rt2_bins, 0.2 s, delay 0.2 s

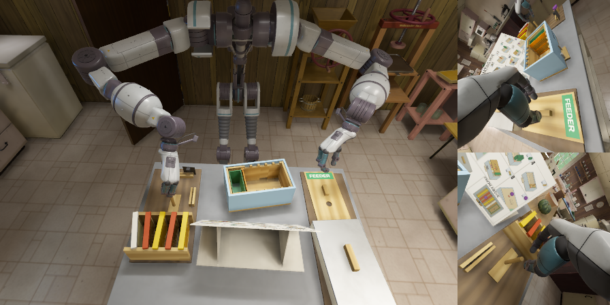R 683 -312 147, 6 -34 -94, 99 15 0, 8, tips 29 36 154, 29 81 155, 7 47 134. L 567 364 151, 22 14 -97, -47 88 2, 31, tips 21 -32 153, 30 -84 155, 6 -84 154. Base. Camera 1238 -70 954, -68 0 -73, 1 100 0

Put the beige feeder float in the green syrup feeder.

0 128 128 116 128 128 128 245 128 128 128 128 128 128 128 126 125 128 128 128 128 128 128 189 128 128 128 128 128 128 128 128 128 128 128 128
